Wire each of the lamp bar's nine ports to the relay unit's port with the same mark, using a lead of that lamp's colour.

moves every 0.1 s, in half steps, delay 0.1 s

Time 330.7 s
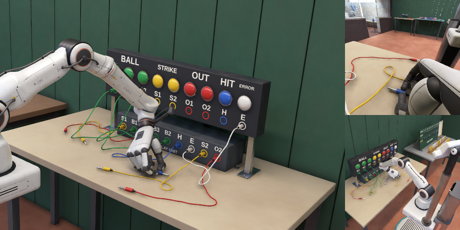C518 R501690654545586475452500413000t525551653i526579655m509561596r486558585l470557576e424580642

R500466500t501504499i501495498m500500496r499501496l500501497
R500476500m500501497
R500486500t501505498m500502498r500502498l500501499
R499496499500500500500t501507498i501493497
hold
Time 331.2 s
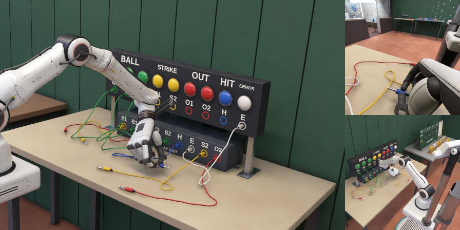C518 R501683654545586475452500412000t525551654i526579656m510562590r486559580l469559572e422576640

Rm500501499r499502499
R500498497
R498486487503506497500
R497472477506514494500
R499452466508518491500
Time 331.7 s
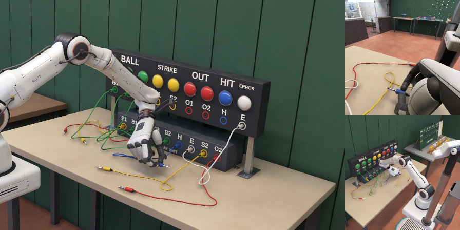C518 R501681652546585475449502414000t525551654i526579656m509564589r485561579l469559572e422574639

R503434459511520488500
R516418454515516487500t501507497i501492496
R531410458519506485500
R550416470521484487500t502509496i502491495
R562430487520464488500t502508497i502492496
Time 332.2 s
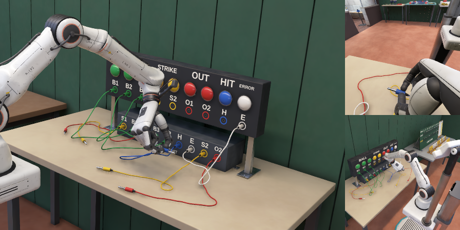C518 R507660642554583483442521421000t525551654i526579656m509564589r485561579l469559572e417559627

R562448501514452494500
R560462510508448497500t502509496i502491495
R558470514504444496500t502511495i502489494
R553476517498444496500t502512494i502488493
R549478519496444496500t502514494i501486492
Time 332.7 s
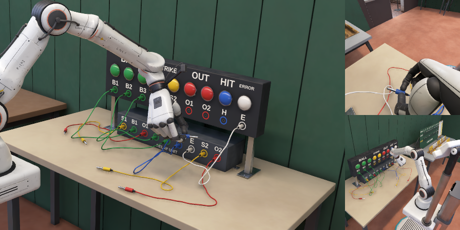C518 R524648646557580518485532406000t525551654i527578656m509564589r485561579l469559572e410547616

R547478520493444496500t503516493i502485491
R544478520491446495500
R543480519489446495500
R539482517487448493500i498484490
R536482517486448492500
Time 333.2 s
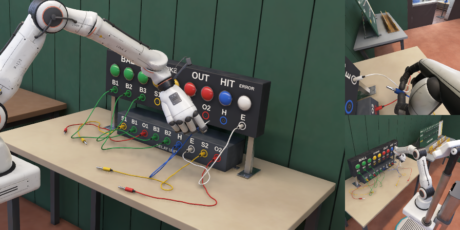C518 R536641652546581537534523409000t525551655i533578657m509564589r485561579l469559572e409545611

R533484520483448492500
R532486519481450491500
R527490518481450491500
R526494519481454491500t505516491
R529506528487470493500
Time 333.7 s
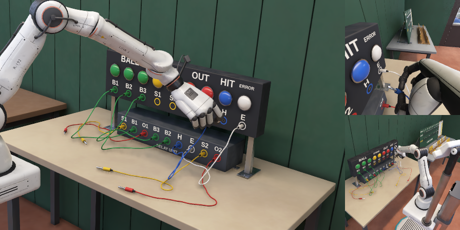C518 R544638657532585542574505433000t525551655i534577656m509564589r485561579l469559572e410544608

R531516540494486494500
R526520539497494497500
R521514531
R512508514t505517491i495484489
Rt506515492i495486491
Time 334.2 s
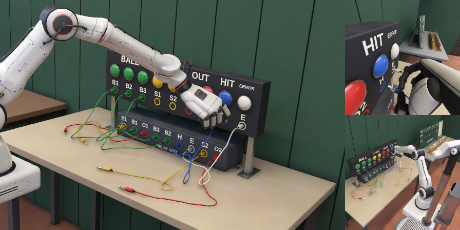C518 R551641665529586541581500441000t526551655i534577656m509564589r485561579l469559572e417550611

R499500499t506513493i496487492
Rt505514493
Rt503516492
Rt502517491i500486491
Ri500485491
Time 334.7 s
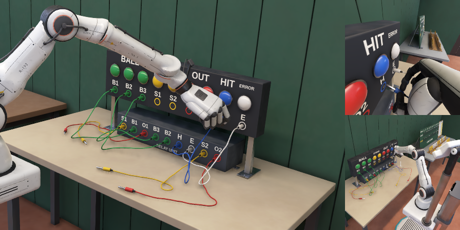C518 R551641665530586541581500441000t530551655i529578657m509564589r485561579l469559572e417550612

Ri501486492
hold
hold
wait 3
R501506501496494502500
R503514503492488506500t501516492
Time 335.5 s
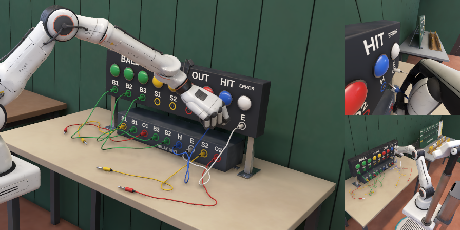C518 R551641665530586541581500441000t530551655i526578656m510564589r485561579l469559572e417550612

R504516501490488507500
R504514501492488506500
R501508501494492503500t500512494i502490495
R499504499t499508496i501494497m500500499r500501499l500500499
Rt499507496i501495497
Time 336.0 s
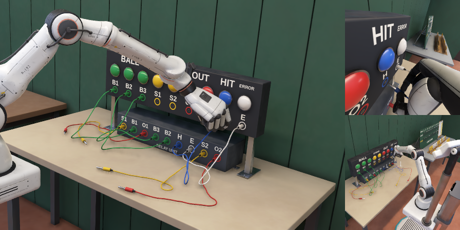C518 R552645666521591537586500449000t529551655i526578656m510564589r485561579l469559572e420553612

hold
Rm500500501l501500500
hold
R499498499
hold
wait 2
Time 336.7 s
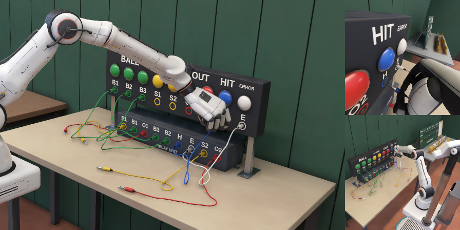C518 R552645666522590537586500449000t528551655i526578656m510564589r486562579l469560571e420553612

R500498503500504500500
R502498504500508500500t499507497i501494497
R503498506
R503500506
R504502507
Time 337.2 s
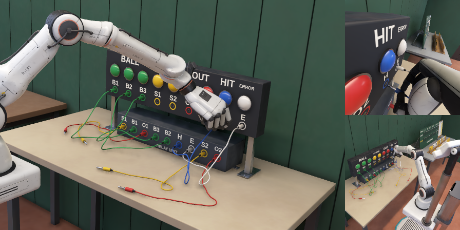C518 R553644667523590536584500446000t528551655i526578656m510564589r486562579l469560571e421554613

R504500507
R504498504
R503498503
R500498503
R499494501
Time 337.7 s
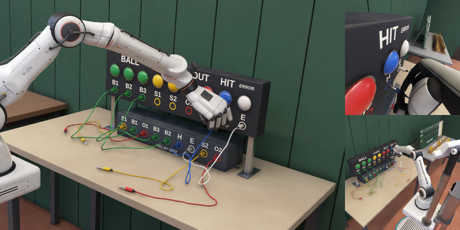C518 R554644668523590536584500446000t528551655i526578656m510564589r486562579l469560571e422555614

R500492500
R500490500
R501492501
R502490504
R502492504
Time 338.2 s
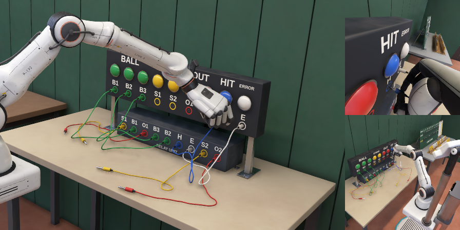C518 R554642669523590536584500446000t527551655i526578656m510564589r486562579l469560571e422555614

R502492504
Rt499509496i501492496
Rt499508496
Rt500509495i502491495
Rt500511494i502489494
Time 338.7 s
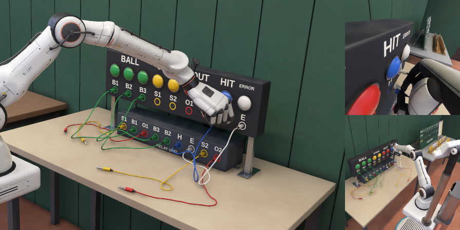C518 R555641670523590536584500446000t526551655i526579657m510564589r486562579l469560571e422556615

Rt500513493i502488493
Rt501514492i503486492
Rt501516491i503485491r500500501l501500501
R502500504t502524487i505478486r500499501
R507500510t502526485i505476484
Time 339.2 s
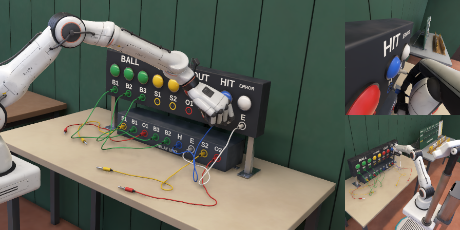C518 R555641670523591536584500446000t526551655i526579657m510564589r486562579l469560572e422556615

R510500515t503527484i506474483
R512500520
R513500521
R513500521
R515502522
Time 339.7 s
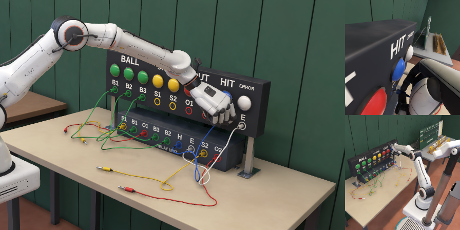C518 R557641673523591536584501446000t522552654i526579657m510564589r486561580l469559572e424559617

R513502521t506526485
R512502517
hold
hold
R503502506
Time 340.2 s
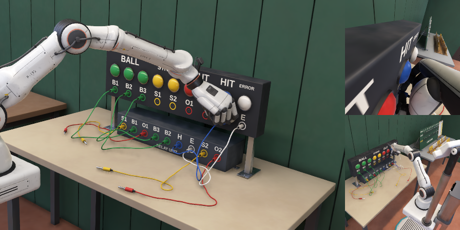C518 R559641675523590536584500446000t523552654i526579657m510564589r486561580l469559572e426561618

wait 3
R501500501t503520490i504480488
R501498501t501507497i501493496
R500498500t500499500i500501500
R499500499t500498500
R497502497t500498500i500502500
R496502493t500497500i500502500
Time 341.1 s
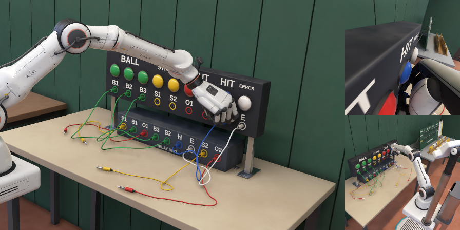C518 R559641675523590536584500446001t523550654i526580657m510564589r486561580l469559572e426561618

R490504488t500494500i499507500m500499502r500499502l500499502
R487506482t501495500i499508499m500499508r500498506
R487506482t501498500i499505499m500497510r500498504l501497507
R487504485t501501500i500501500m499498510r500498509l501499504
R491500492m499500508l501498507
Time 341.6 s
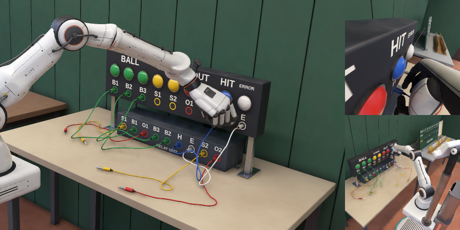C518 R556643672523590536584500446009t524545654i525588656m509561598r486559585l469557577e424558616

R496500496i500499500m500500503r500499506l501499506
R499500499m500501503r500500503l501498504
Rr500500502l501500502
Rt500502500i500497500m500501502l500500501
Rt500504500i500495500r500500501
R500498500t500504500i501495500m500500501
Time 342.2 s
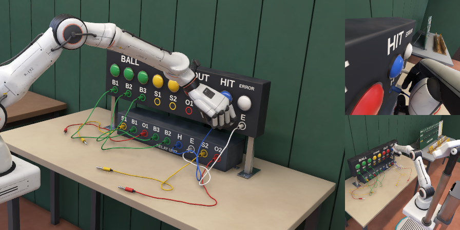C518 R556643671523590536584500446007t524546654i525587657m509562604r486557593l470555584e423557616

Rt500503500i501495500
R500500500t500503500i501495500
Ri500495500
Rt500503500i500495500
Rt501503498i501495497m500500499r500500499
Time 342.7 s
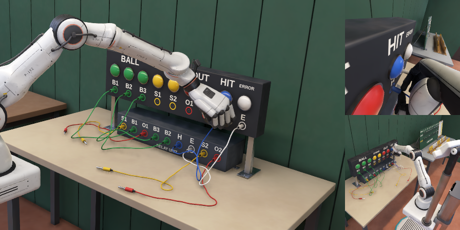C518 R556643671523590536584500446000t524551655i526580657m509561605r486557594l469555584e423557616

Rt502513493i503487491m500500496r500500496l501501497
Rt503524487i505476485m500500495l501501496
R499498501t504526486i505475484m500500495r500500496
R503498506i505477485m500500495r500500496l501501496
R506498511i505476485m500500496r500500496
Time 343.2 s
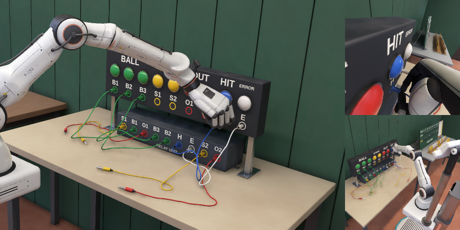C518 R556643671523591536584500446000t525554654i526576656m509562599r486557589l470556580e423557616

R507496515t503526485m500500496r500501496l501501497
R509496517m500500496r500501496l500501497
R510498515m500500496r499501496l500501497
Rm500500496r499501496l500501497
hold
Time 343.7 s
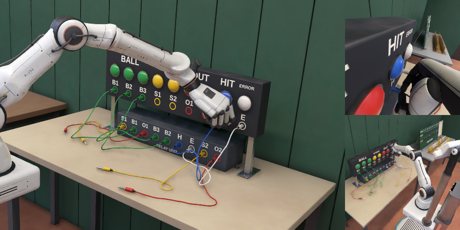C518 R556643671523590536584501445000t524553654i526576656m509562592r486558583l470558575e424558616

Rm500502498r500502498l500501498
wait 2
R504498510t503523487i504480487l500500501
R502498504t501507497i501496495m500499506r500499505l501498505
R499498501t500489501i498515500m500496509r500497511l502497510
R499498499t499482501i497522501m499499508l501498506
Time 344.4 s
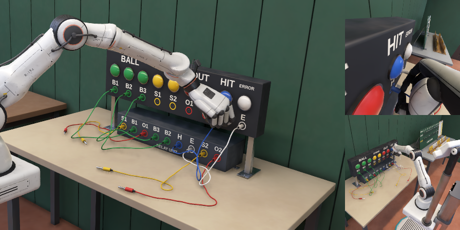C518 R556643671523590536584500446000t525553654i526576655m509563591r486560582l469559574e424558616

Rt499480501i497523502m499500504r500500505
R496500493t499489500i498510501m500501507r500500503l500500503
R488490486t500497500i500502500r500500503l500499504
R481476474i500498500
R471458461t500501500
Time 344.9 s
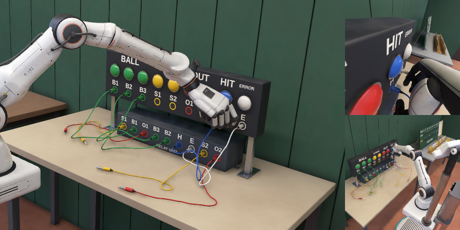C518 R555642670523590536584500446025t523534655i523600656m509561604r486557593l470556583e422556615

R466450454499498501500
R466462454493492510500
R465486458488484519500
R459506459488476524500
R455516457488472527500
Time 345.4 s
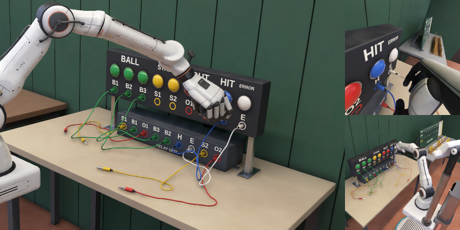C518 R545633658512594532588504453024t524535655i524598656m509562605r486557594l469556585e414547607

R451526456489470529500
R447532457494468530500
R444536458498466528500
R442538456499462527500
R442540456501460525500
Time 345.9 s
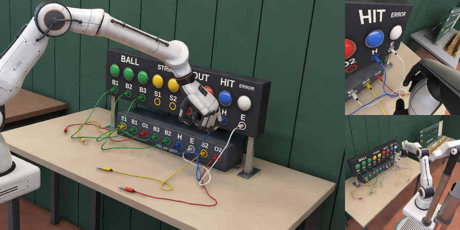C518 R531640647483595525595523477024t524535655i524598656m509562605r486557594l469556585e414546602

R441542458503460525500
R441544458509458522500
R441544458512456520500
R440544459513456515500
R440544459516456512500
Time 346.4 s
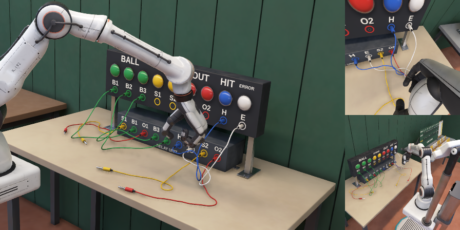C518 R514651635456588517590542516024t524535655i524598656m509562605r486557594l469556585e417547596

R441546460520456511500
R442546462523458508500
R440548462524458504500
R441548463525460499500
R443548465527462498500
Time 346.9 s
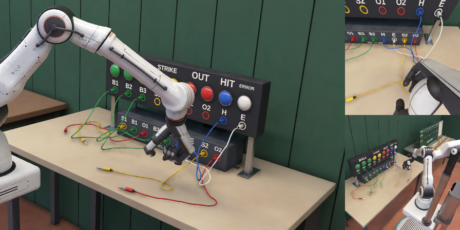C518 R498663624445583511572540557024t524535655i524598656m509562605r486557594l469556585e421549589

R443548465530464495500
R445548467531468491500
R447548469529470489500
R454542476525476488500
R463534481521482487500
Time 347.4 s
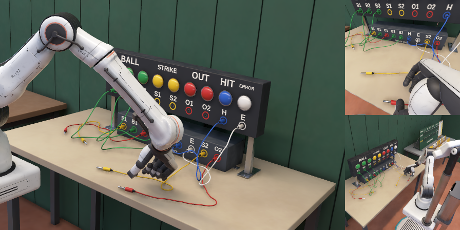C518 R483676615448584515550515585024t524535655i524598656m509562605r486557594l469556585e426553581

R473524485515486490500
R480518489510490496500
R490510493504496498500
hold
R499500501
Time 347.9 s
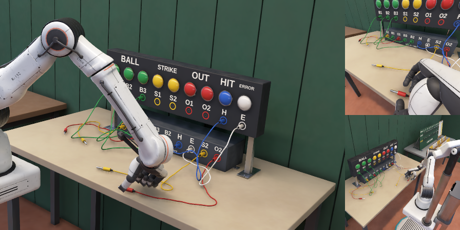C518 R477682612453586521540500592024t524535655i524598656m509562605r486557594l469556585e428555577

hold
hold
hold
R507512507501498499500t501505500i501495500
R513524512
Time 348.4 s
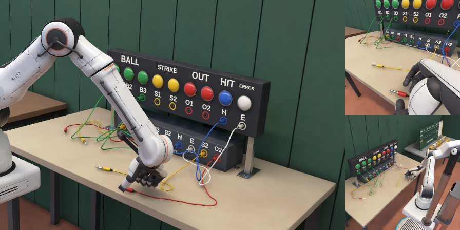C518 R477682612453586521540500592024t524535655i524598656m509562605r486557594l469556585e428555577

R510530512499498499500i501495500
R504528510499500499500t500502500i500495500
R500528506t500502500i500495500
R501522501t500502500i500495500
R500516500t500503500i501495500
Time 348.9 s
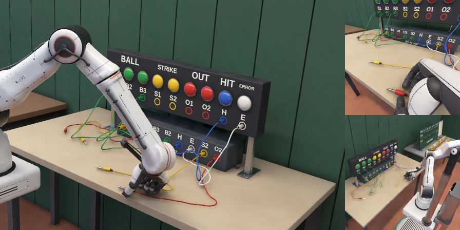C518 R479690615453586520539500592013t524541655i525589657m509562605r486557594l469556585e433561578

R499510499t500503500i501495500
R499508499t499504500i500495500
Ri500496500
Rt499504500i500496500
Rt499504500i501496501
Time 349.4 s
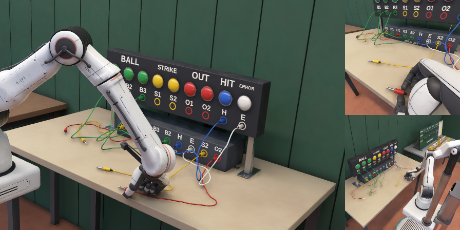C518 R479691615453586520540500592006t526545654i526583656m509562605r486557594l469556585e433561578

Rt499504500i501496501
Rt498504501i500496501
R497508500t498500500i499500500
Rt499505498i500495497m500500499r500500498l501500499
Rt500511495i502490494m500500496r500500496l501501496
Rt501516493i503486492m500500495r500500496
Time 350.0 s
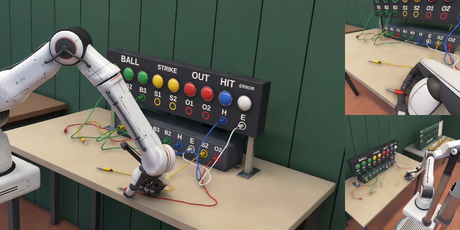C518 R479691615453586520540500592001t526548654i526579656m509562605r486557593l470556584e433561578

R497504500m500500495r500500496l501501496
R497488500t500516494i502487493m500500495r500500496l501501497
R499468501499500501500m500500496r500500496l500501497
R503450503493504504500t501513494i502488494m500500496r499501496l500501497
R506446506485508510500t501511495i502490495m500500496r499501496l500501497
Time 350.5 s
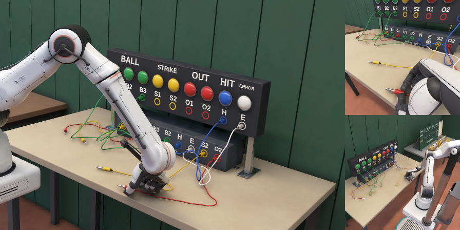C518 R479688615453586520540501592000t525550654i526577655m510562597r486557587l470557578e432559578

R510446512474514516500t501512494i502488494m500500496r500501496l500501497
R517450519464522518500t502514494i503487493m500500496r500501496l500501497
R525452523461528515500t502515493i503486492m500501497l500501497
R529454528461530512500t502516493i503485492m500502498r499502498
R531456532463534507500m500502498
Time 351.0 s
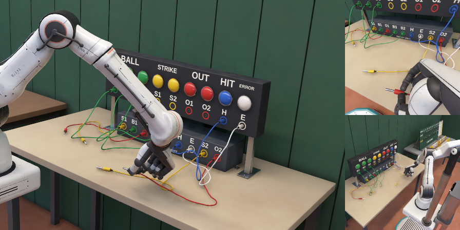C518 R482673618444582507552529580000t525550654i528577656m510562590r486559581l469559573e423550585

R532456536465536502500r499502499
R533458537467538497500
R538458539470540494500
R536460540474540489500
R538462541476542485500
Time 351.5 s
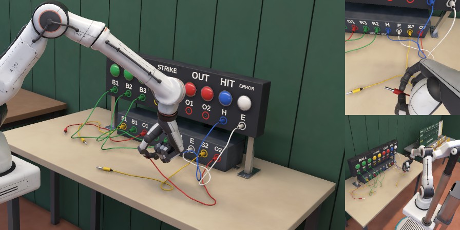C518 R492661627443582501574551543000t524550655i531577657m510564589r485561579l469560572e416545593

R536462543481542482500
R535464544484542479500t504516492i498484491
R537464546488542478500
R538466547491542475500
R538468544495540473500
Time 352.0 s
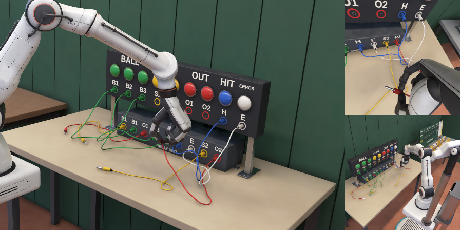C518 R504650640461592508592540497000t524550655i534576657m510564589r485561579l469560572e407541600

R537468546499540472500t505517491i495485490
R537472546502538472500
R537474549506536470500
R534478549509534470500
R534480549512532470500t505517491i500485490
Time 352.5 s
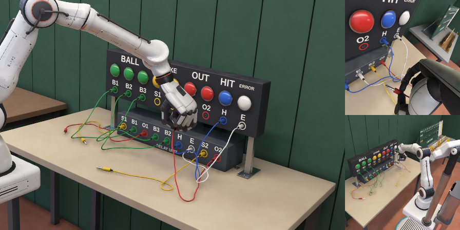C518 R515643652487598518592518466000t525550655i529577657m510564589r485561579l469560572e404540604

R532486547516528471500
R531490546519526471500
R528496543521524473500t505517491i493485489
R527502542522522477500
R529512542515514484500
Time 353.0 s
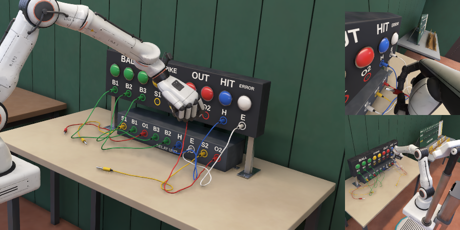C518 R527638667522592533582501442000t526550655i530576657m510564589r485561579l469560572e403542610

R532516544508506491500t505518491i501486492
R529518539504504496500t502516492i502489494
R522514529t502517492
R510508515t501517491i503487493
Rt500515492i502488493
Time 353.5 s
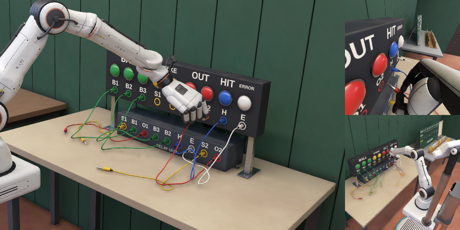C518 R535642678529588537578500438000t530550655i526577657m510564588r485561579l469560572e410547617

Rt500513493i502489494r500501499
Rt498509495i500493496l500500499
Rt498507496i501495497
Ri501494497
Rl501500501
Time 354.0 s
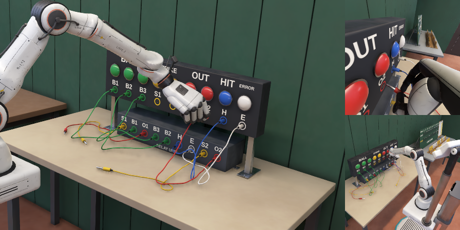C518 R535642678530588537578500438000t529550655i526577657m510564588r485561579l468560571e410547616

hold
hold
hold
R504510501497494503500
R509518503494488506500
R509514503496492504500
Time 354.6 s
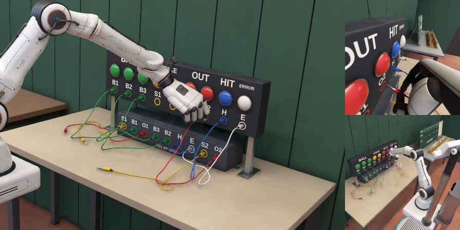C518 R536644678527589537580500440000t529550655i526577657m510564588r485561579l468560572e411548617

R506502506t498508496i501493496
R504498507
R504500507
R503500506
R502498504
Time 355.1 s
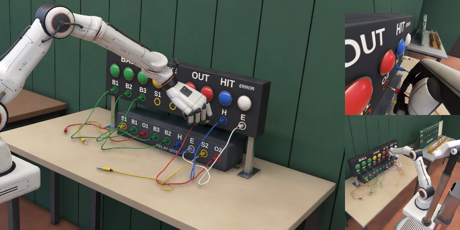C518 R537645680525590536582500442000t527550655i526578657m510564588r485561579l468560572e413550618

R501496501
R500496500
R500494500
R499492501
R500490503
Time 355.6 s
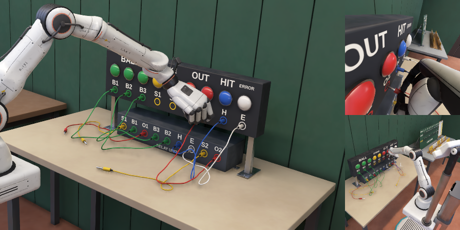C518 R538644680525590536582500442000t527550655i526578657m510564588r485561579l468560572e413550618

R501490501
R503492503
R504492504
hold
hold
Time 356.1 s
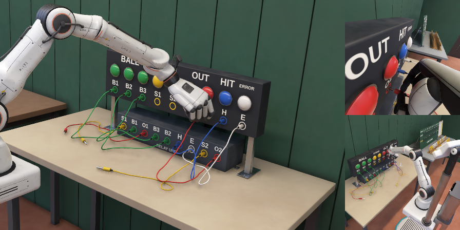C518 R538641681525590536582500442000t526550655i526578657m510564588r485561579l468560572e413550618

hold
hold
hold
R503500506i502491496m500500501r500500501
R507500510t500512494i502489494
R510500515t501514493i503487492
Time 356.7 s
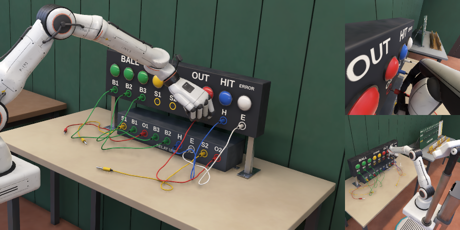C518 R539641682525590536582500442000t526550655i526578657m510564589r486561579l468560572e413551619

R513500518t502516492i503484491r500500499
R513502518t504519490i504482489
R512500520t505521489i502479486
R512502517t507524487i503477484
R510502515t507527485i506476483
